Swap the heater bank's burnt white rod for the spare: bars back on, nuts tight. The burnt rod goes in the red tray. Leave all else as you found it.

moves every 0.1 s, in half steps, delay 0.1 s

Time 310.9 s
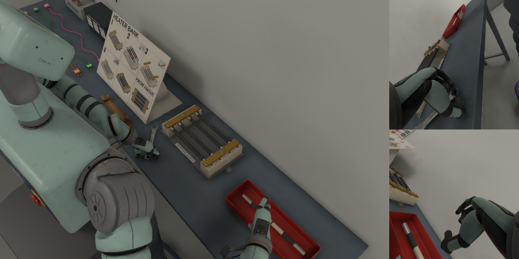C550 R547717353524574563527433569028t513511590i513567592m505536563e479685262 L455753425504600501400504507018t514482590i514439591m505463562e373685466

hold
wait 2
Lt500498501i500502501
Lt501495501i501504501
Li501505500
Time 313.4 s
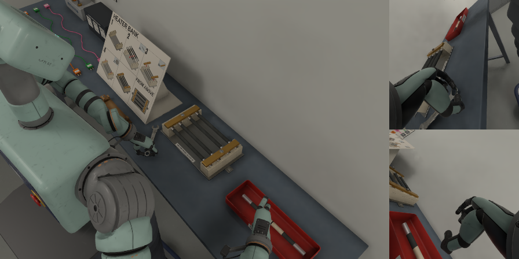C550 R547717353524574563527433569028t513511590i513567592m505536563e479685262 L455747425504600500400504507007t515476591i516449592m505463554e373681468

L502418526
L501420534
L503426541
L504430548
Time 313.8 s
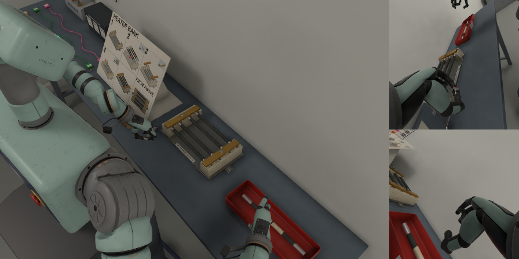C550 R547717353524574563527433569028t513511590i513567592m505536563e479685262 L456729431505600500400505507007t515476591i516449592m505463553e372669475

L503436557
L503440557
L503430533
L501420504e500432511
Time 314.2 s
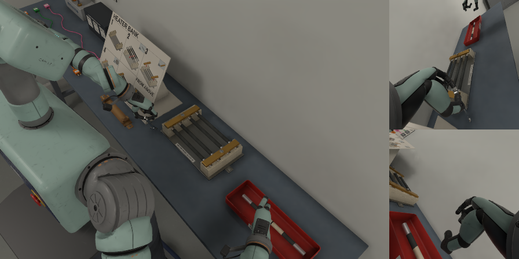C550 R547717353524574563527433569028t513511590i513567592m505536563e479685262 L457713443505600500400505507007t515476591i516449592m505463553e369649480

L500416492
L505418485500502500500
L528436477500510500500
L552458471500516500500
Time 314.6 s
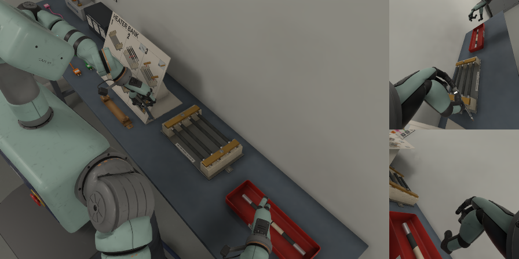C550 R547717353524574563527433569028t513511590i513567592m505536563e479685262 L460696440505600500401505511007t515476591i516449592m505463553e373638481

L568478467500520500500
L576492465500522500500
L576496465500524500500
L574498465500524500500
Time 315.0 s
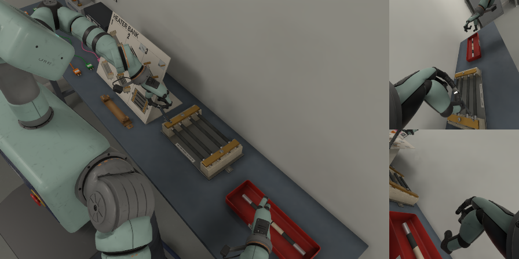C550 R547717353524574563527433569028t513511590i513567592m505536563e479685262 L474694433504600499403504525007t515476591i516449592m505463553e388637482

L574498465499522499500
L575496463500522497500
L574496465500522497500
L575498466500522497500
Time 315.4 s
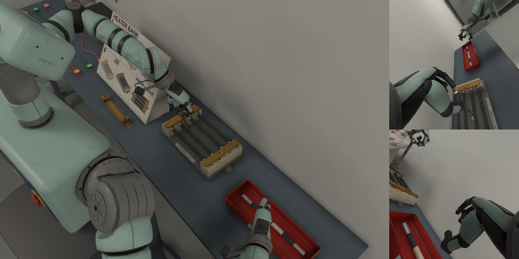C550 R548717353524574563527433569028t513511590i513567592m505536563e479685262 L493694424503600498410504544007t515476591i516449592m505463553e411638477

L575498466500524497500
L574498465500524497500
L571500465500522497500
L561502463501520499500
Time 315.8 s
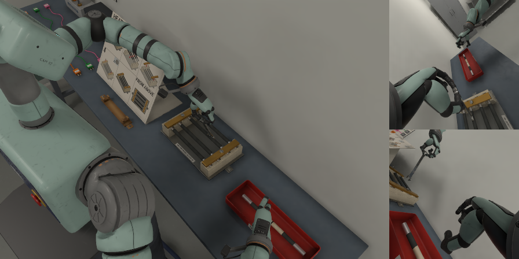C550 R548717353524574563527433569028t513511590i513567592m505536563e479685262 L510694416503600497420504559007t515476591i516449592m505463553e428642467

L523512457501512499500
L483522453500506497500
L461528452497502500500
L453532449496500501500
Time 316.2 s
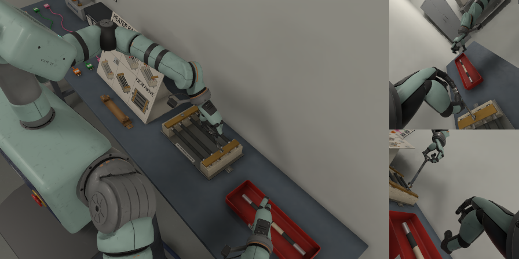C550 R548717353524574563527433569028t513511590i513567592m505536563e479685262 L510699406502600497424504564007t515476591i516449592m505463553e432645463

L452538449496500501500
L454546447496500504500
L458554452494500505500
L461560457494500505500
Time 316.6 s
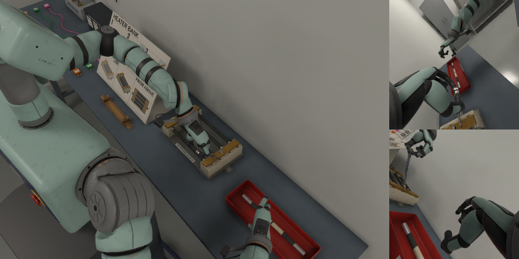C550 R547717353524574563527433569028t513511590i513567592m505536563e479685262 L501709394500600493423504564007t515476591i516449592m505463553e432651462

L465566465496500504500
L471568469496500504500
L475568476496500504500
L481566482494500503500
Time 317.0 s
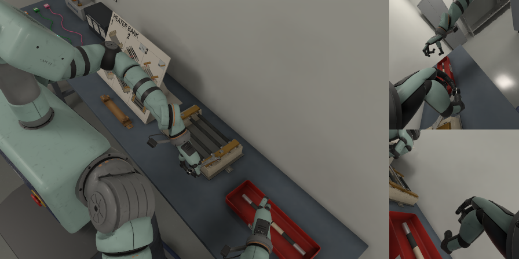C550 R547717353524574563527433569028t513511590i513567592m505536563e479685262 L494725387496599490423504564007t515476591i516449592m505463553e430663459

L488554490
L492542494499500501500
L494534497497500503500
L494530497
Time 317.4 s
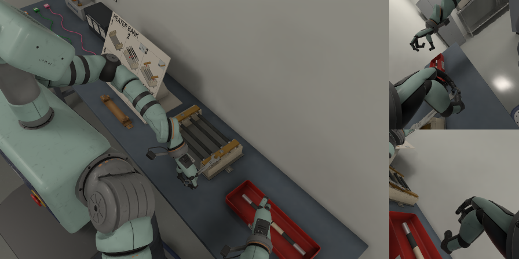C550 R548717353524574563527433569028t513511590i513567592m505536563e479685262 L493736385495599487423504564007t515476591i516449592m505463553e429671456

L496518498
hold
hold
hold
Lt503486493i502514492
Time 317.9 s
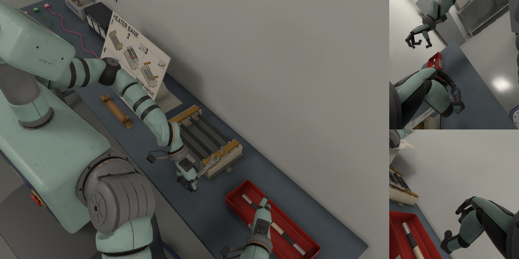C550 R547717353524574563527433569028t513511590i513567592m505536563e479685262 L493739385494599487423504564007t515476591i516449592m505463553e428672455

Lt503482491i503517489
Lt503482490
Lt502481489i504518488m500500499
L503496503505500493500
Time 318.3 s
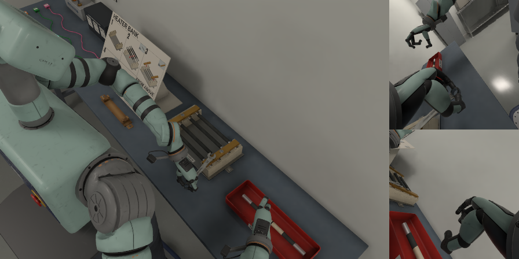C550 R548717353524574563527433569028t513511590i513567592m505536563e479685262 L493739385494599487423504564007t516476591i515449592m505463553e428672455

L507496505511498485500
L508496506513498482500
L508496506513500482500
L508496506512500481500
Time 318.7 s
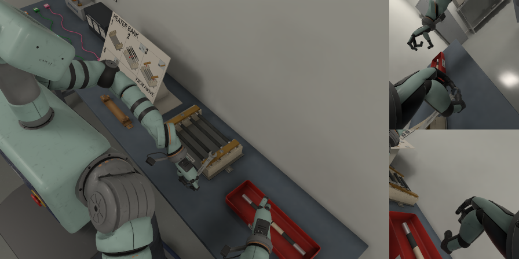C550 R547717353524574563527433569028t513511590i513567592m505536563e479685262 L495739386507600496423508564007t517475591i515449592m505463552e426676454

L507498505511498482500
L503498503507498490500
L500496500
hold
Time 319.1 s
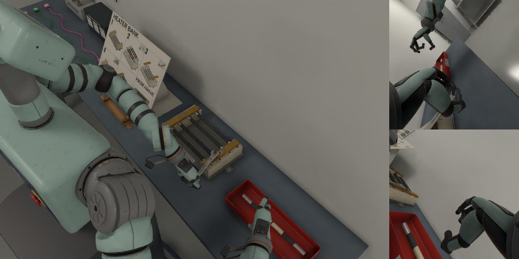C550 R547717353524574563527433569028t513511590i513567592m505536563e479685262 L497738387514599501424510564007t517475591i515449592m505463552e424679454

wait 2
L494496497501502499500
L492498494501504499500
L493498495501510501500
L499496499501516501500t499481489
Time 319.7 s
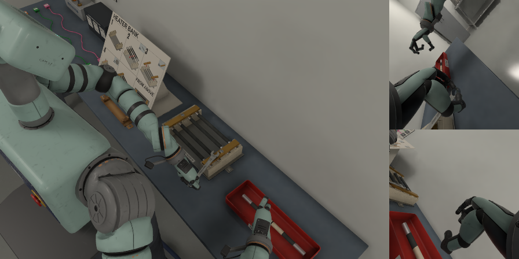C550 R547717353524574563527433569028t513511590i513567592m505536563e479685262 L496739386514599502425510566007t517475591i515449592m505463552e425678454

L501496501501514501500
L501496504501508501500
hold
hold
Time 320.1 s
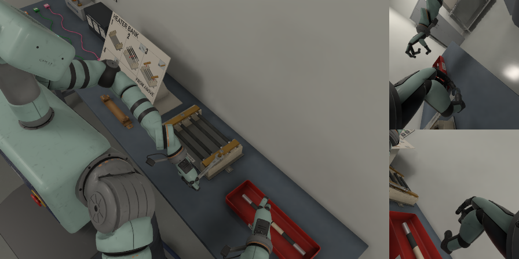C550 R548717353524574563527433569028t513511590i513567592m505536563e479685262 L497738386514599502431508572007t516475591i515449592m505463552e428674454

hold
hold
hold
L499498501500496500500
L498498504499490499500
